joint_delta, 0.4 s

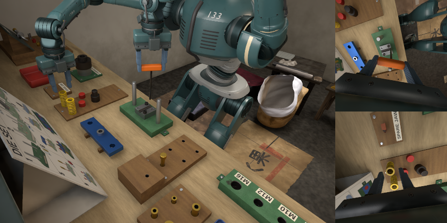R joints 101 37 -110 78 -78 79 -53, 551 -234 89, 0 0 -100, -100 -1 0, 42. L joints 146 5 -125 111 143 -58 132, 329 -3 200, 0 1 -100, -88 48 1, 69. Torso joints 351. Base. Camera 796 547 573, -57 -55 -61, -74 67 7

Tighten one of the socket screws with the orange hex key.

R499500500500499499500500 L480492527508478508626490 T501 B500500500
